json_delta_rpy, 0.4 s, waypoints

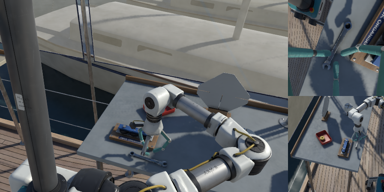R 433 -158 25, -10 1 -100, 99 -12 -10, 26, tips 0 -20 167, 17 9 168, -17 10 168. Camera -216 -291 855, 77 20 -61, 28 -96 4

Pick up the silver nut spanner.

{"arm": {"position": {"x": 0.1, "y": 0.5, "z": -46.1}, "rotation": {"roll": 0.2, "pitch": 0.3, "yaw": 3.3}, "thumb": {"thumb_x": 0.0, "thumb_y": -0.3, "thumb_z": -0.1}, "index": {"index_x": 0.1, "index_y": 0.0, "index_z": -0.1}, "middle": {"middle_x": 0.1, "middle_y": 0.3, "middle_z": -0.1}}}
